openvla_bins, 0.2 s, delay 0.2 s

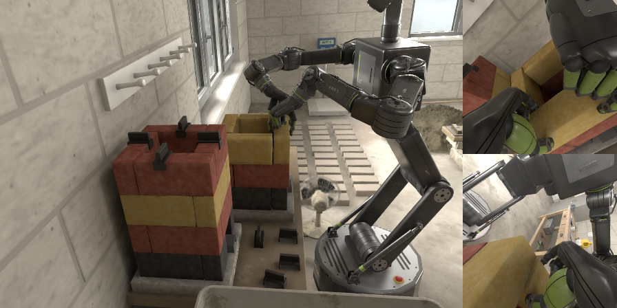R 192 -125 1317, 0 100 -4, 99 -1 -16, 33, tips 15 13 124, 17 76 126, 6 45 63, -10 43 56, -22 42 51. L 180 -77 1226, 6 90 42, 99 0 -13, 31, tips 16 -16 125, 14 -80 125, 6 -45 62, -10 -43 56, -22 -42 51. Base. Camera 813, -7 -89 -44

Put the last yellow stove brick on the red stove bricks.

128 131 129 128 128 128 48 128 119 131 127 136 131 128 128 128 128 128 128 128 128 128 128 131 129 128 128 128 42 126 137 132 127 119 131 128 128 128 128 128 128 128 128 128 128 128 128
